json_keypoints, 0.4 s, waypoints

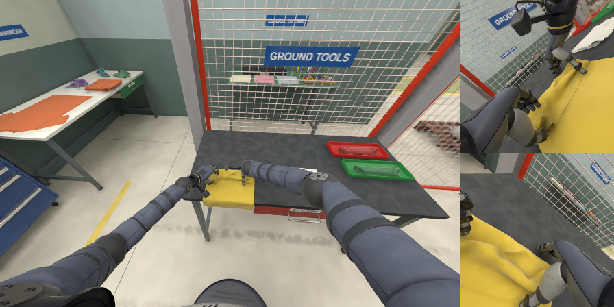R 674 -25 865, 2 0 -100, 100 -1 2, 96, tips 15 -12 123, 21 106 124, 4 107 125, -13 107 122, -28 105 102. L 629 144 877, 36 -19 -91, -80 44 -40, 44, tips 15 -17 124, 21 -77 125, 4 -77 125, -13 -77 122, -28 -79 109. Base. Head 5 45. Camera 131 7 1578, 70 6 -71, 9 -100 0
{"right": {"points": [671.2, -24.5, 985.3, 616.0, -24.2, 864.0, 732.0, -25.0, 866.7], "thumb": [15.2, -12.2, 122.7], "index": [21.2, 105.6, 124.3], "middle": [4.0, 106.6, 125.3], "ring": [-12.9, 107.0, 122.0], "little": [-28.3, 104.6, 102.1]}, "left": {"points": [586.0, 166.6, 986.7, 603.1, 157.9, 864.0, 654.5, 129.7, 889.9], "thumb": [15.1, -17.4, 124.4], "index": [21.0, -76.6, 125.4], "middle": [4.2, -76.6, 125.1], "ring": [-13.0, -76.6, 121.7], "little": [-27.6, -79.0, 109.1]}, "base": [0.0, 0.0, 0.000], "head": [0.086, 0.786]}

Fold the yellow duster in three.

{"right": {"points": [662.4, -20.4, 989.3, 618.5, -23.6, 863.5, 733.5, -16.2, 876.7], "thumb": [15.2, -12.5, 123.0], "index": [21.1, 105.3, 123.7], "middle": [4.0, 106.4, 125.3], "ring": [-12.8, 106.9, 122.0], "little": [-28.3, 104.7, 102.2]}, "left": {"points": [589.1, 166.1, 985.5, 606.0, 157.5, 862.6, 658.1, 128.9, 889.0], "thumb": [15.9, -17.0, 124.6], "middle": [3.9, -77.1, 125.2], "little": [-27.2, -79.1, 108.9]}}
